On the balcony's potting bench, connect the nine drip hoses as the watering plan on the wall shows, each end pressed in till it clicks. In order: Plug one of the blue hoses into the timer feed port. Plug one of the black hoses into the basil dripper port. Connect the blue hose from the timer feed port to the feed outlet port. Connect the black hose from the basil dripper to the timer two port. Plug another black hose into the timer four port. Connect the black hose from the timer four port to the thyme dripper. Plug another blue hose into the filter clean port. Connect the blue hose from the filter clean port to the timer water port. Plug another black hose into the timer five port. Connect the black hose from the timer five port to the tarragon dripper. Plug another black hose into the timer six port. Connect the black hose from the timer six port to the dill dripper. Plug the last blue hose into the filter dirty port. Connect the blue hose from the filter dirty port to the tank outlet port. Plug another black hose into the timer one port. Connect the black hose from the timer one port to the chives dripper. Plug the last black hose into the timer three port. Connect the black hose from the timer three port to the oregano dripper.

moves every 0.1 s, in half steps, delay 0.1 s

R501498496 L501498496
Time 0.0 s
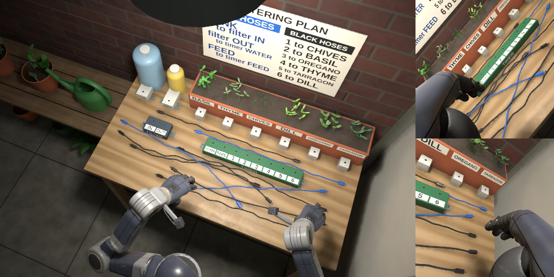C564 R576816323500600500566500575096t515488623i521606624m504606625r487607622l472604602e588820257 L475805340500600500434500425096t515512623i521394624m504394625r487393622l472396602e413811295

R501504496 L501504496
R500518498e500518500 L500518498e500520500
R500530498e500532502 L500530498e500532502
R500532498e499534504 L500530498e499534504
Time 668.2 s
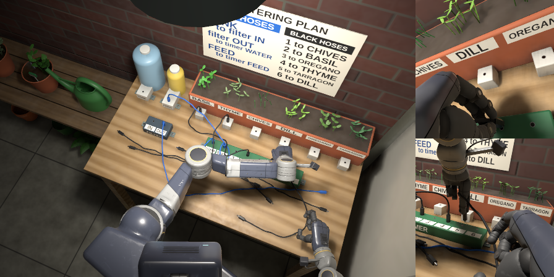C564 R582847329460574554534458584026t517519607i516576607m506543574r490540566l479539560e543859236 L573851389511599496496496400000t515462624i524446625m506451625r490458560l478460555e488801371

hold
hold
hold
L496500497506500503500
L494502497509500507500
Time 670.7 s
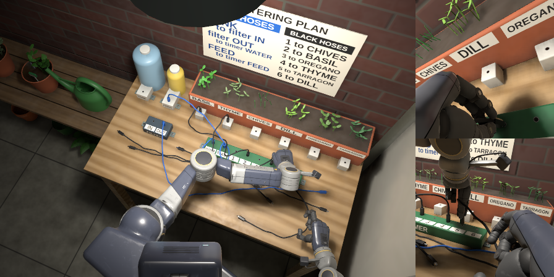C564 R582847329460574554534458584026t517519607i516576607m506543574r490540566l479539560e544859236 L572854388502600506496506400000t514462624i524446625m506451625r490458560l478460555e492801368

hold
hold
hold
hold
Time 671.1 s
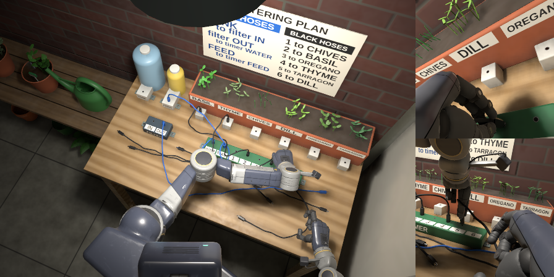C564 R582847329460574554534458584026t517519607i516576607m506543574r490540566l479539560e544859236 L572855388502600506496506400000t514462624i524446625m506451625r490458560l478460555e492801368

hold
L500502500
L500504502
L500504502
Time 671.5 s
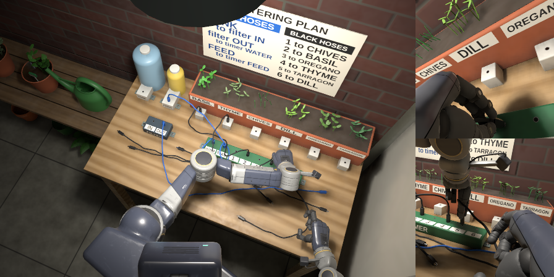C564 R582847329460574554534458584026t517519607i516576607m506543574r490540566l479539560e544859236 L572855388502600506496506400000t514462624i524446625m506451625r490458560l478460555e492801368

L500506502
L502506500
L502508500
hold
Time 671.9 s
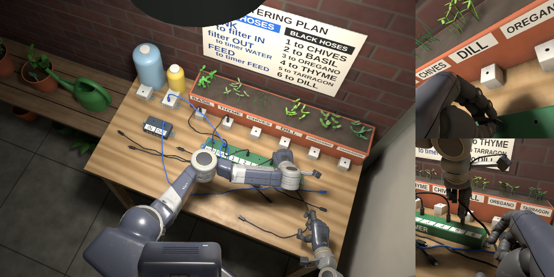C564 R582847329460574554534458584026t517519607i516576607m506543574r490540566l479539560e544859236 L573855389502600506496506400000t514462624i524446625m506451625r490458560l478460555e492801367

hold
hold
L496526497t501495498i499503499
L495544495t501494498m500501499r500500499l501500499
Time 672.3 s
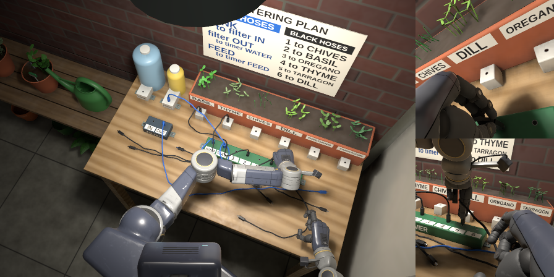C564 R582847329460574554534458584026t517519607i516576607m506543574r490540566l479539560e544859236 L573855389502600506496507400000t515462624i524446625m506451624r490458560l478460555e493802367

L493542495t501493498r500500498l501499498
Li499504499l500499498
Lr499500498
hold
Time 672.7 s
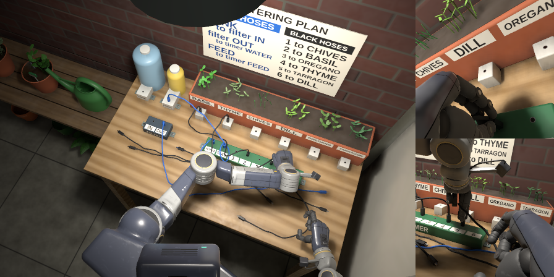C564 R582846328460574554534458584026t517519607i516576607m506543574r490540566l479539560e544859236 L573857389503600507496508400000t515461623i524445625m506452623r490458559l479459553e492803367

hold
hold
hold
hold
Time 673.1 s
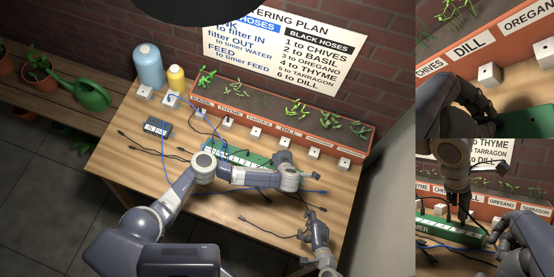C564 R582847328460574554534458584026t517519607i516576607m506543574r490540566l479539560e544859236 L573857389503600507496507400000t515461623i524445625m506452623r490458558l478459553e492803367

hold
L496516499
L498506500t501495499i499503499
L498498500t501496499m500500501r500500501e500490502
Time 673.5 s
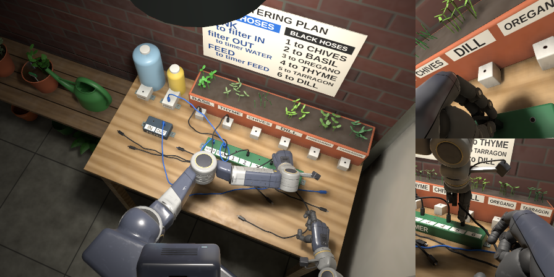C564 R582847328460574554534458584026t517519607i516576607m506543574r490540566l479539560e544859236 L573857388502600507496507400000t515460623i524445626m506452623r490458558l478459553e492803367

L498492500t501496499l501501501
L498492500
Lt501496499m500499500r500500501
Lr500500501l500500501
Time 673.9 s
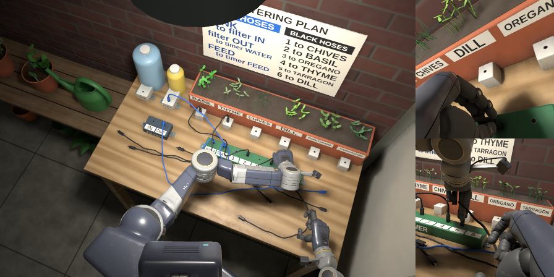C564 R582847329460574554534458584026t517519607i516576607m506543574r490540566l479539560e544859236 L573856389501600506496506400000t515462624i524446625m506452624r490458559l479460553e492801367

hold
Lr500500501
hold
hold
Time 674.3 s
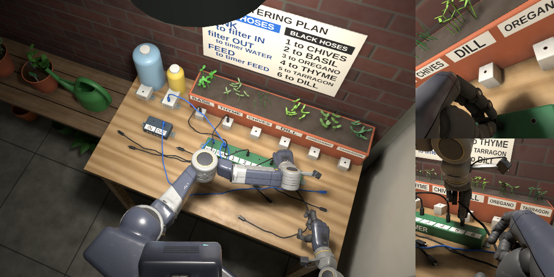C564 R582847329460574554534458584026t517519607i516576607m506543574r490540566l479539560e544859236 L573856389501600506496506400000t515461624i524446625m506451624r490458560l478460554e492801367

hold
Rt500505500i500495500 Lt500497499i499502499l501500501
L498500500t500502500i500497500m500494501r500500502l501500502
Lt500509500i501491500m500486501r500500503l500500502
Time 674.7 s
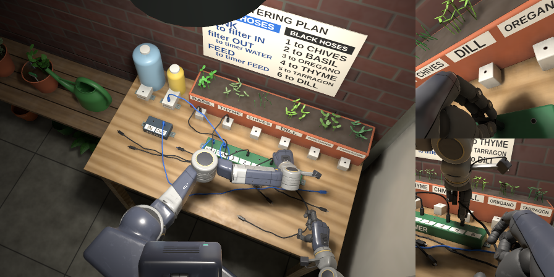C564 R582847329460574554534458584025t517519607i516574608m506543574r490540566l479539560e544859236 L573856389502600506496506400000t515461624i524446625m506451624r490458560l478460555e492801367

Ri500498500 Lt500511500i500488500m500483501r500499503
Rt500498500 Lt500511500r500500502l500500502
R498494500t500499499i500497499m500500498r500500499l500500499 L496494499t500508500r500500502
R498470498t500501500i500500501m500501500r500500501l500501500 L494470497t500505500
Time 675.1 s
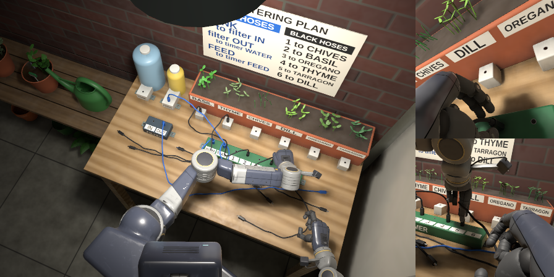C564 R582847329460574554534458584019t517523607i517570608m506543574r490540566l479539560e544859236 L573856389502600506496506400022t515471624i524435625m506435625r490458563l478460557e493801367

R498446498t500502500i500498500m500500499r500500499l500500499e549488483 L493442491r500501501l500500501
R496438499t500501500i500501500m500500501r500500501l500500501 L489422476r500501501
R496446499 L482416461499500496500
R496468499 L473426449496502483500t500498500r500501501l501501501e468478525
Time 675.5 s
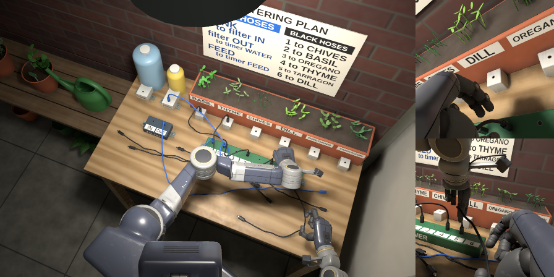C564 R582836329460575554534458584018t517524606i517569607m506543574r490540566l479539559e554856234 L572843385502600506496506400028t515476624i524433625m506433625r490459565l478460558e491796370

R496488499 L466444442494504471500
L463458440491504466500t500498500
L464468442491504466500t500499500
L473476451492504471500
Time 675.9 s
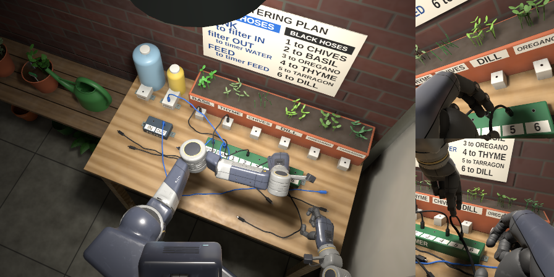C564 R582833329460574554534458584018t517524606i517570607m506543574r490540566l479539560e555855234 L567832374521598502495504400026t515474624i524433625m506433625r490460566l479461559e483796375

L481482465493504477500e470512512
L489492480496502487500e485502506
Le496502501
L498500498
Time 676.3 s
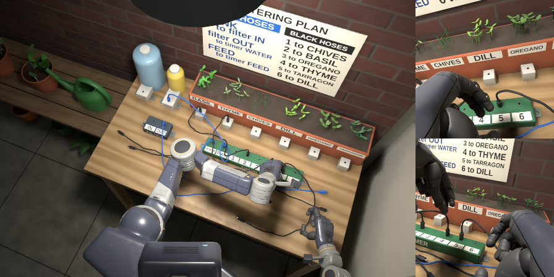C564 R582833329460574554534458584018t517524606i517570607m506543574r490540566l479539560e556856234 L563828366538593498493501400026t515474624i524433625m506433625r490460566l479461559e476799377

hold
hold
hold
L498500500
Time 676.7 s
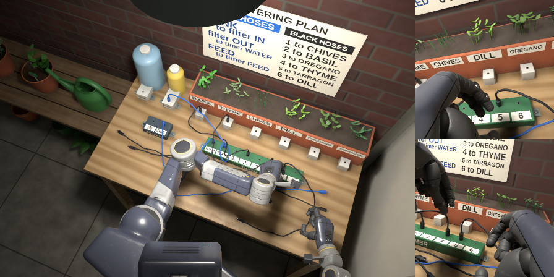C564 R582833329460574554534458584018t517524606i517570607m506543574r490540566l479539560e556856234 L563828366538593498493500400026t515474624i524433625m506433625r490460566l479461559e476799377

hold
hold
L498500498
hold
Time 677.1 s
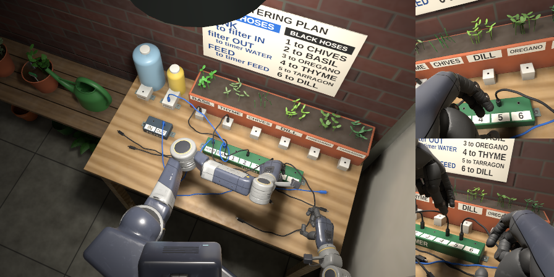C564 R582833329460574554534458584018t517524606i517570607m506543574r490540566l479539560e556856234 L563828366537593498493500400026t515474624i524433625m506433625r490460566l479461559e476799377

hold
hold
hold
hold
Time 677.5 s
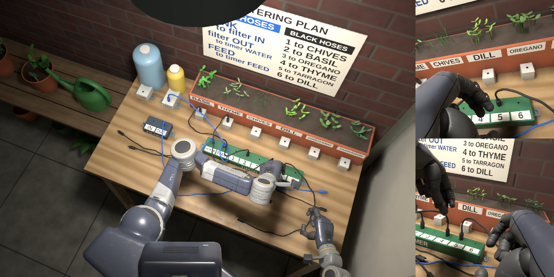C564 R582833329460574554534458584018t517524606i517570607m506543574r490540566l479539560e556856234 L563828366537593498493500400026t515474624i524433625m506433625r490460566l479461559e476799377

Li500499501
Lt499506502i499491502m500506496
Lt499520502i496477502m499518481
Lt500531500i495468499m499521465
Lt501531497i493472496m500514461
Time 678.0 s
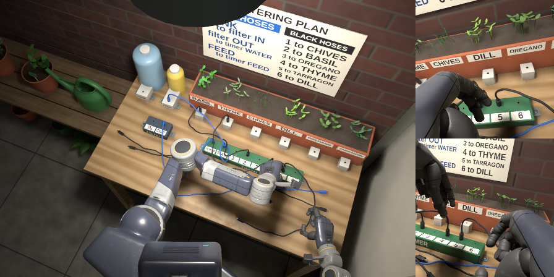C564 R582833329460574554534458584018t517524606i517570607m506543574r490540566l479539560e556856234 L563828366537593498493500400039t514486626i522417628m505447613r490460566l479461559e476799377

Lm501505471
Li497493498m501501485
hold
Lm500501497
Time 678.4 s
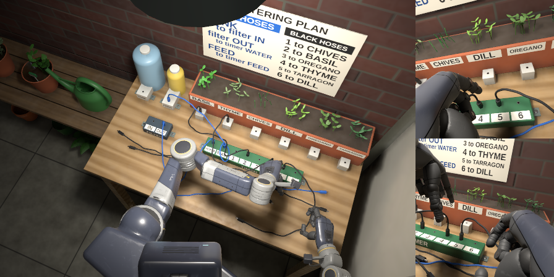C564 R582833329460574554534458584018t517524606i517570607m506543574r490540566l479539560e556856234 L563828366537593498493500400071t515511623i516394624m506456576r490460566l479461559e476799377

hold
Rt500500501i500501502 Lm500500499
Rt501495508i500508510m499501507
Rt502486516i500520517m499508530
Rt498474516i502531513m499536547
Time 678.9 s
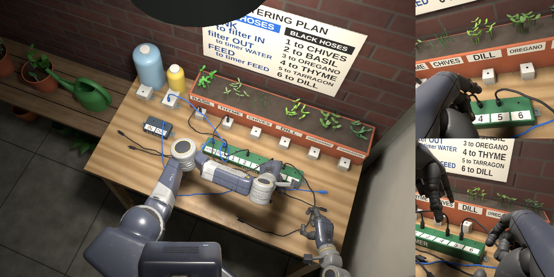C564 R582833329460574554534458584024t517521611i517575615m506544579r490540566l479539560e556856234 L563828366537593498493500400072t515512623i516394624m506456574r490460566l479461559e476799377

Rt496471508i505526505m501558540
Rt499479501i506515499m501552520
Rt500489499i504501501
Ri502498501m500511499
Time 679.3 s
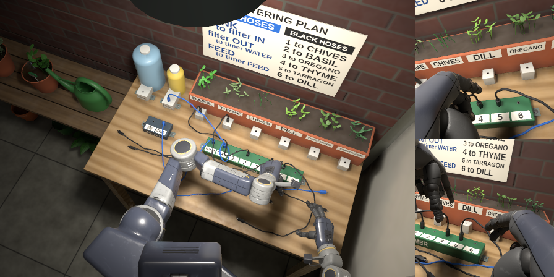C564 R582833329460574554534458584096t515490623i522606624m506600626r490540566l479539560e556856234 L563828366537593498493500400072t515512623i516394624m506456574r490460566l479461559e476799377

Ri501499501
Ri501502500
B501502505
B504507518
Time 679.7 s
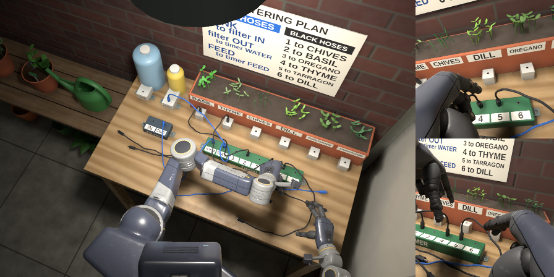C564 R582833329460574554534458584096t515488623i524605625m506606625r490540566l479539560e556856234 L563828366537593498493500400072t515512623i516394624m506456574r490460566l479461559e476799377

B509513535
B512519550
B514523558
B514524559
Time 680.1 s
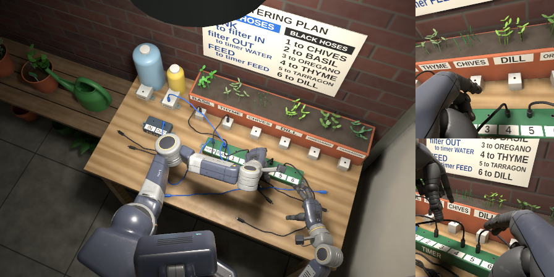C564 R570833348454574548524458587096t515488623i524606624m506606625r490540566l479539560e556855247 L547828382537593502505501400072t515512623i516394624m506456574r490460566l479461559e462799382

B513521553
B510516541
B505509524
hold
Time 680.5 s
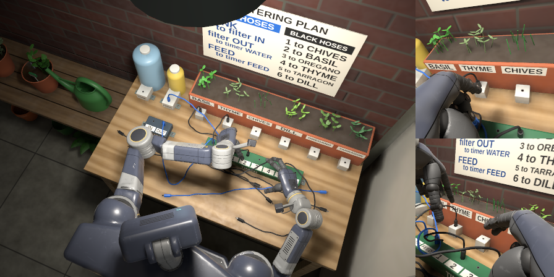C564 R552833371448575541510458590096t515488623i524606624m506606625r490540566l479539560e552856270 L524828401537593507519500402072t515512623i516394624m506456574r490460566l479461559e439799388

R505500493
hold
hold
hold
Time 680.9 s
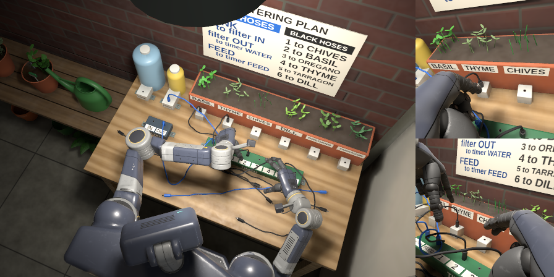C564 R552833370447574541510458590096t515488623i524606624m506606625r490540566l479539560e552856271 L525828400537593508520501402072t515512623i516394624m506456574r490460566l479461559e437799388

hold
hold
hold
hold
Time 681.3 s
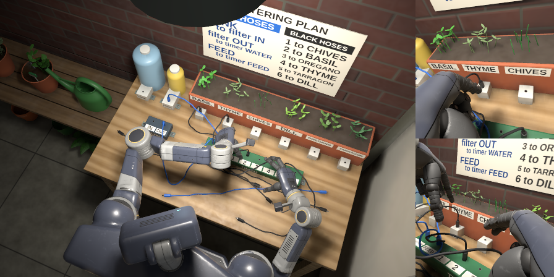C564 R552833370447574541510458590096t515488623i524606624m506606625r490540566l479539560e552856272 L524828401537593508520500402072t515512623i516394624m506456574r490460566l479461559e437799388

hold
hold
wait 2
Ri500498501m500498500 L499498494500502500500t500498501i500501500
R498498490495498503500t500509501i500486501m500490500 L500500472501510504500t499485502i499509502
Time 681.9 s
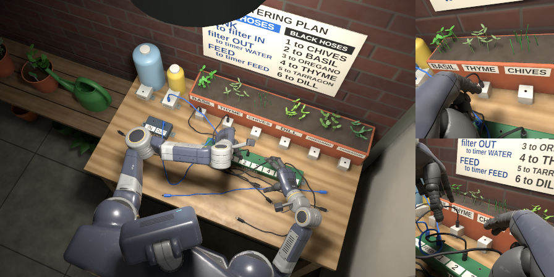C564 R552833370447574541510458590096t515488623i524606624m506606625r490540566l479539560e552856272 L524828401537593508520500402072t515512623i516394624m506456574r490460566l479461559e437799388

R497498481493494507500t500511501i500484501m500487500 L502504446502518510500t500484499i500514501
R496498475490492511500t500513501m500487501 L503506426502524514500t500487498i500516496
R497500469486492514500t500512500i500489500m500487501 L503506413502528516500t500492493i500512492e527488498
R497500467486492514500t500512500i500488500m500488500 L506506410504530517500t501490487i501513483e533486497
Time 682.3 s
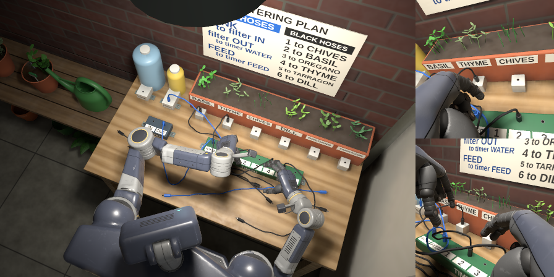C564 R551833367442574535509463592078t515499624i524590625m506593625r490540566l479539560e553855271 L525829390531595505508502400048t515496623i515409624m506456574r490460566l479461559e440799388

R497500467486492514500t500512500i500488500m500488500 L506506410504530517500t501490486i501511487e542488492
R495500469483490516500t500512500i500488500m501488500 L504508410502530516500t501489489i501510492e542488490
R495500469484490514500t500511500i500489500m501488500 L504510410502530516500t501488494i501510498e544458493
R495500467486490514500t500510500i500495500m500494500 L503516411502530516500t501492498i501506500e544440493
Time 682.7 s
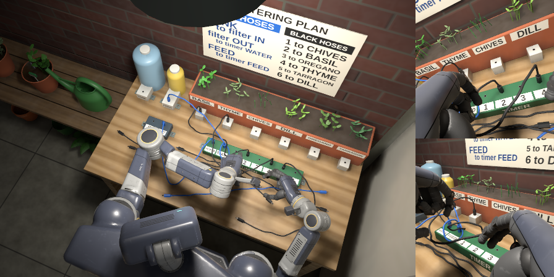C564 R551833359432570522506475597049t515514625i524576625m506578626r490540566l479539560e556854270 L526831370519598501484504401028t516484609i516425608m506456574r490460566l479461559e449796386

R495500467485490516500t500508500i500496500m500494500 L503524413502530516500t501491499i501505499e549462483
R495504469486490514500t500502499i500497499m500497499r500500499l500500499 L504542420502528516500t500499500i500501499e547498481
R495510469486490514500t500501500i500498500m500497500 L503564428502524514500t499504500i500502499m500500498r500500498l500500499e548522475
R495518469486490514500t500502500i500499500m500499500 L502578446500518510500t500501500i500503500m501500500r500499500l500500501e533532481
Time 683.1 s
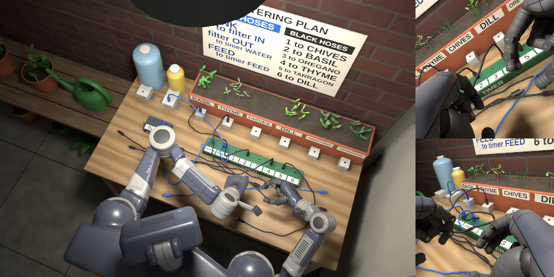C564 R550834351422563508500488599030t515523624i524568625m507569625r490540566l479539560e558853269 L527839349505600500460502408015t517474606i517432607m506456574r490460566l479461559e463790382

R493526469486490514500t500505500i500499500m500498500r500501498l501500498 L501584464499512506500t500497500m500500501r500500501e521540483
R492536471486492514500t500501500i500499500m500499500r500500501l501500500 L498588475500508502500m500500501r500500501l500500501e512542486
R494542475488492510500i500501500m500501500r500500501l500500501 L496584483500506502500t500499499
R495538483491494507500m500501500 L497570491t500499499i500502499m500500498r500500498l501500498
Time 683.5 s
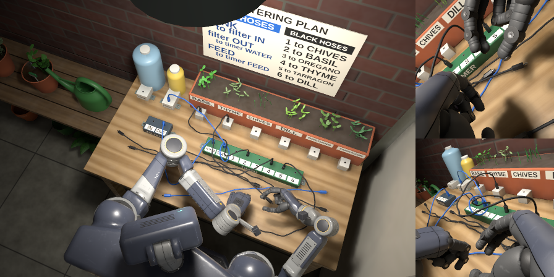C564 R549839345416555498495497600026t515526624i524567625m506567625r490540565l479539558e555854267 L528856342501600500452500412013t517473607i517435607m506457574r490460566l478461560e466797379

R496528489 L498554498t500501500i500501500m499500500r500500499l501500499
R497514493498498502500 L498530500t500499500i500502500m500500499r500500498l500500498
Lt501498501i500499501m500500501r500500501l500500501
Lt500498500i500502500m501500500r500499500l500500501
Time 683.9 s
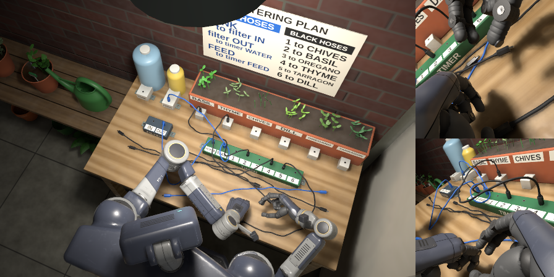C564 R548846342414551493492502600029t515525624i524568625m506568625r490540566l478539560e551855267 L528868341500600500451500413012t517473606i518436607m506457573r490460565l479461559e466803377

Lt500499500i500499500m500500501r500500501
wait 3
L498498500
hold
hold
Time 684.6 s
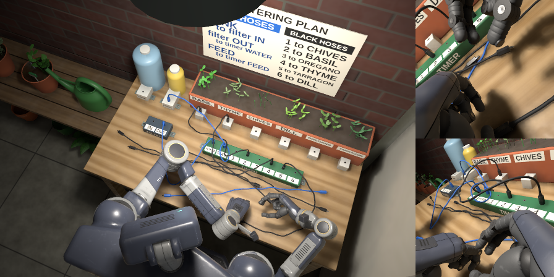C564 R548846342414551492492502600029t515525624i524568625m506568625r490540566l478539560e551855267 L528868341500600500451500413010t517471606i518435608m506457574r490460566l479461560e466803378

L493510491
L491520482502498500500e511508492
L493524483e512510490
L494524489e505512493
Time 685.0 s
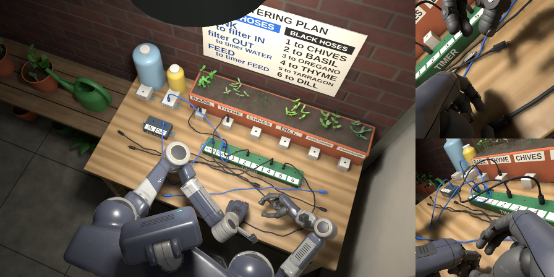C564 R548846342414551492492502600029t515525624i524569625m506568625r490540566l478539560e551855267 L527871339500600500452500412010t517471606i518435608m506457574r490460566l479461560e467804376

L495524493e501512496
L498520498e500508498
L498512500
hold
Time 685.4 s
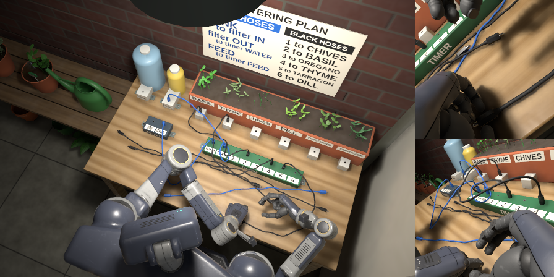C564 R548846342414551492492502600029t515525624i524569625m506568625r490540566l478539560e551855267 L526876338500600500452500412010t517471606i518435607m506457574r490460566l479461560e468807375

hold
Lt500495500i500504501
hold
hold
Li500505500
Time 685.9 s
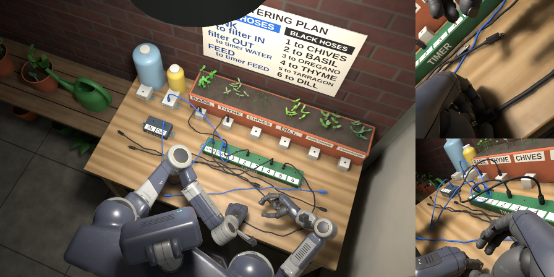C564 R548846342414551492492502600029t515525624i524569625m506568625r490540566l478539560e551855267 L527876338500600501452500412005t517467606i518438608m506457574r490460566l479461560e468807375

Lt500499500
R496498499 Lt500499500i500505500
Lt500502500i500501500
Lt501499499i501502499m500500499r500500499l500500499
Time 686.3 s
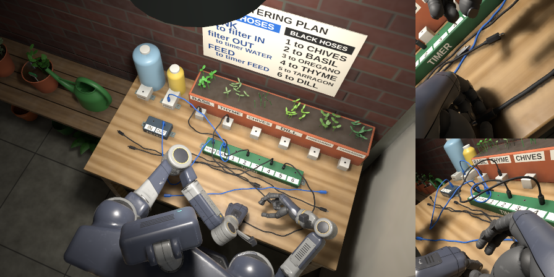C564 R548846342414551492492502600029t515525624i524569625m506568625r490540566l478539560e551855267 L527876338500600501452501412002t517466606i518441608m506457574r490460566l479461560e468807375

Lt501498498m500500497r500500497l501500497
Lt501496498i501503499
Lt500497499i500503499m500500497r500500497l501500497
Lm500500497r500500497l500500498
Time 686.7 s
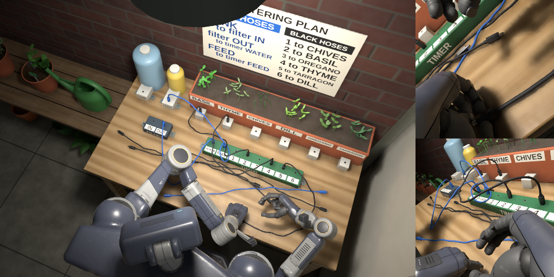C564 R548846342414551492492502600029t515525624i524569625m506568625r490540566l478539560e551855267 L526876338500600501452500412002t518466605i519442607m506457571r490460563l479461557e468807375

Lm500500497l500500498
Lt500497499m500500497r500500497l500500498
Lm500500497l500499498
R494500499 L496492499500498498500t501495498i501505498m500500497r500499498
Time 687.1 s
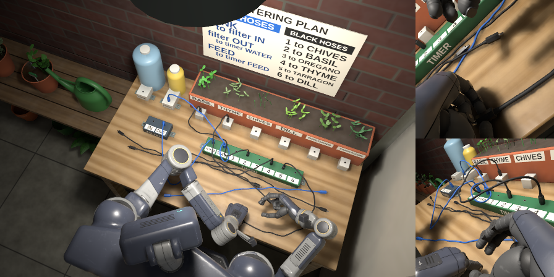C564 R548846342414551492492502600029t515525624i524569625m506568625r490540566l478539560e551855267 L526876338500600500452500412001t518465606i519442607m506457567r490460560l479461554e468807375

R490502498 L496476499499496494500t501494498i501506498m500500497r500499498l500499498
R486502496 L498466500496492485500m500499498
R484502496 L498468502495488477500i501506497m500499498r500499498l500499498
R484502496 L496474499494486473500t500494497i501507497
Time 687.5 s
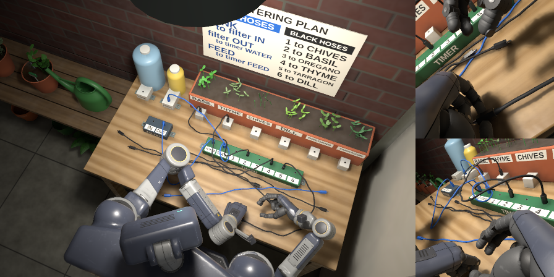C564 R546846341414551492492502600029t515525624i524569625m506568625r490540566l478539560e550856267 L527871338508600499456502410001t518465606i519443607m506456564r490459558l478459552e467807376

R486502496 L496476499492484471500m500499499r499499499l500499499e478508509
R486502496 L498480500492484471500
R484502496 L498484500494484471500
R484502496 L496488499494484473500r500499499
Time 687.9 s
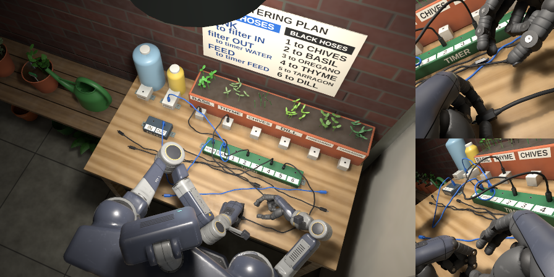C564 R544847341414551492492502600029t515525624i524569625m506568625r490540566l478539560e546857267 L527866338530595496468506405001t517465606i518443608m506455563r490458556l478458551e462809378

R486504496 L496492499494486475500
R486504496 L496496497494486475500e486516500
R484502496 L496496497494486475500
R484502496 L496496497494486475500
